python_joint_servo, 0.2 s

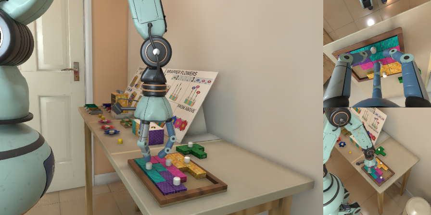R joints 15 22 136 7 16 -62, 306 -89 61, 0 0 -100, 76 65 0, 31, tips 0 -24 147, 21 12 146, -20 11 146. Torso joints 280. Base. Camera 82 -620 285, 41 89 -18, 91 -41 4
arm.servo_j([0.260, 0.380, 2.366, 0.117, 0.274, -1.084])
arm.gripper.move(0.031)
arm.move_thumb(0.000, -0.024, 0.147)
arm.move_index(0.021, 0.012, 0.146)
arm.move_middle(-0.020, 0.011, 0.146)
torso.move(0.280)
base.move(0.000, 0.000, 0.000)

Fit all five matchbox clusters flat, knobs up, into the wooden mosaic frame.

arm.servo_j([0.172, 0.385, 2.263, 0.058, 0.368, -0.972])
arm.gripper.move(0.030)
arm.move_thumb(0.000, -0.023, 0.147)
arm.move_index(0.020, 0.011, 0.147)
